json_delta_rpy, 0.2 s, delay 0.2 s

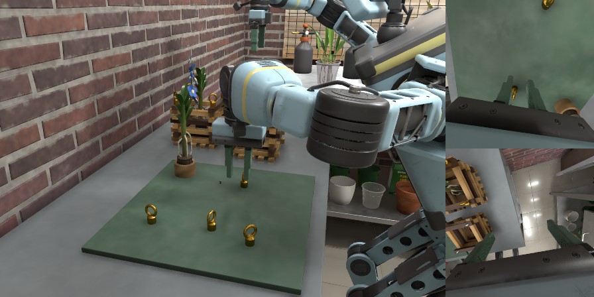R 534 -284 287, 0 0 -100, 0 -100 0, 110. L 444 317 71, 0 0 -100, 100 1 0, 29. Base. Camera 253 1067 433, 27 -89 -36, -96 -29 0

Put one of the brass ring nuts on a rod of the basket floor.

{"left": {"position": {"x": -0.3, "y": -4.2, "z": -1.6}}}
